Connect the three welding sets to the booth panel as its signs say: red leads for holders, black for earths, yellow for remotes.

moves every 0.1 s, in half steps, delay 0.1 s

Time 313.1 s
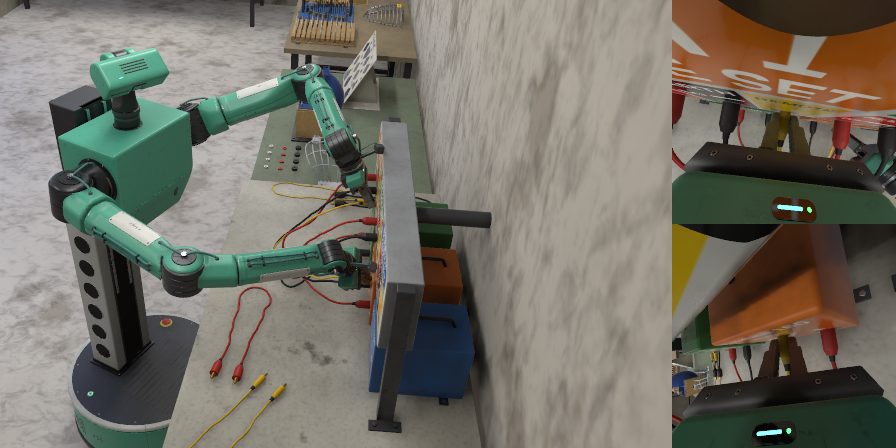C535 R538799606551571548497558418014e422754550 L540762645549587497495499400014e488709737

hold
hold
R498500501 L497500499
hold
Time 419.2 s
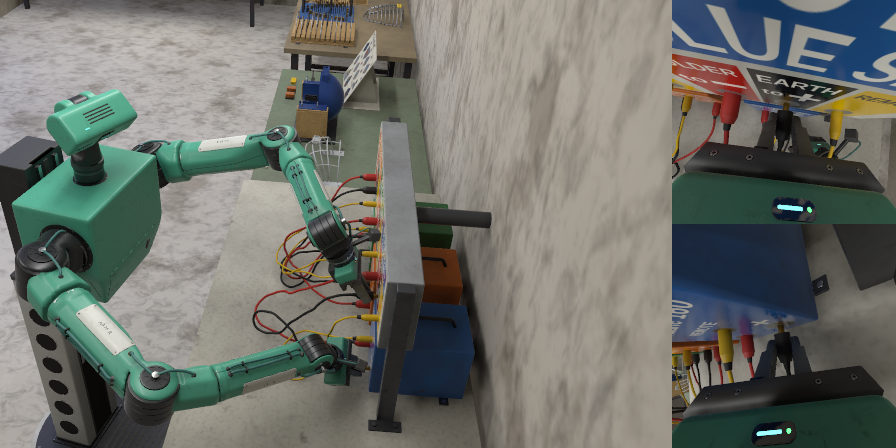C535 R532815536553570547497557418021e423761465 L533763544550586498496500400022e474713633

R508498502
R505498502
hold
L505498502
R513498502 L513498502
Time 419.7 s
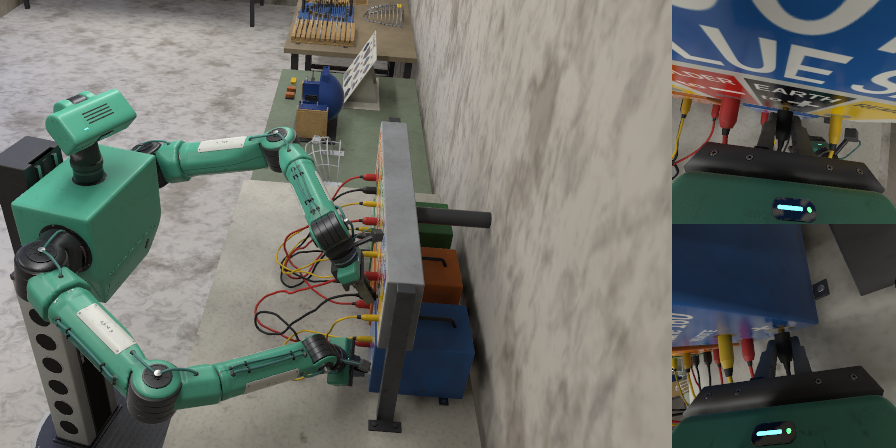C535 R533815536553571547496557418021e424761466 L534763544550586498496500400022e474713633

R522498502 L519500501
R528498501 L526500502
R530498502 L530500502
R526498502 L528500501
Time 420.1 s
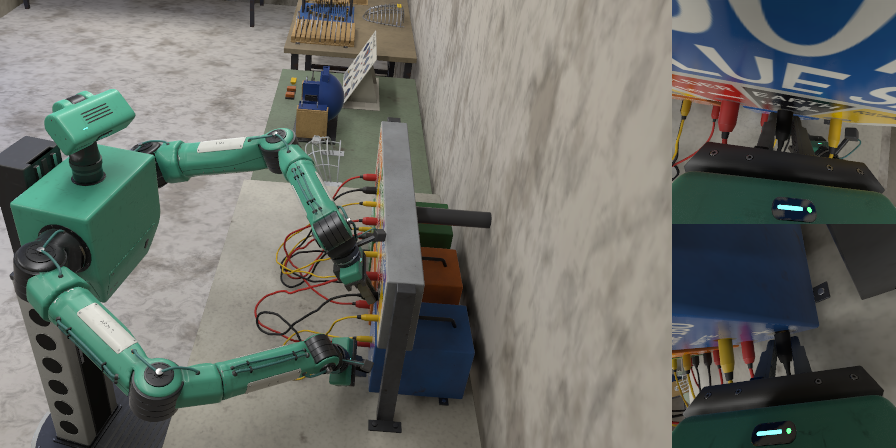C535 R535815535552571547496557418022e425762468 L536762544550587498495500400022e475714631

L525500500
R513500502 L512500501e497490504
R497500504 L498500501
R495500503 L495500503
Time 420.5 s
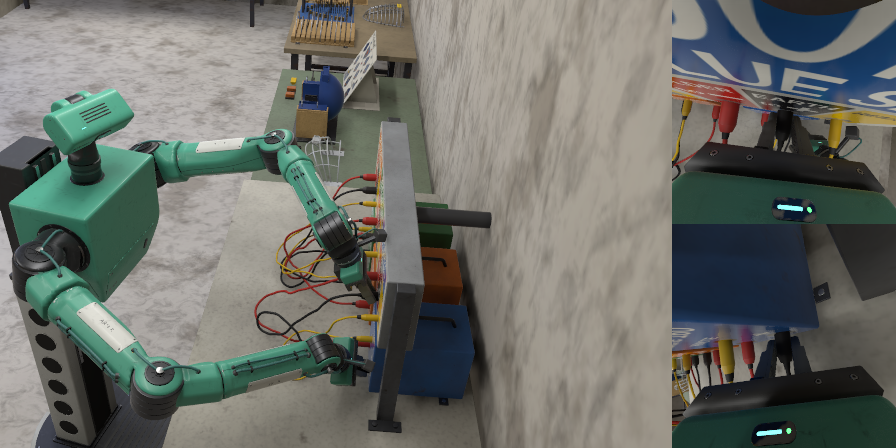C535 R535815535552571547496557418021e425762467 L536763544550587498496500400022e474713632

hold
R497498504
hold
R497498504499500498521 L499500503499500498521
